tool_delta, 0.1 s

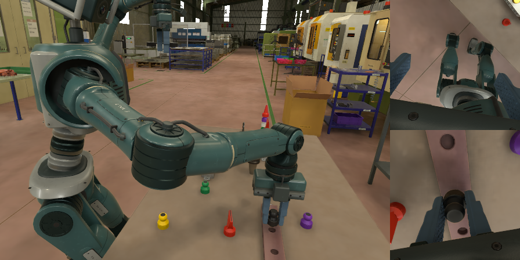R 199 411 520, -1 100 -1, 99 0 -13, 26. L -122 40 1033, 0 100 0, 31 0 -95, 110. Base. Camera 457, 1 34 94, 100 -2 0

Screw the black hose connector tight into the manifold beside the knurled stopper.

R530488483500500476475 L500500500
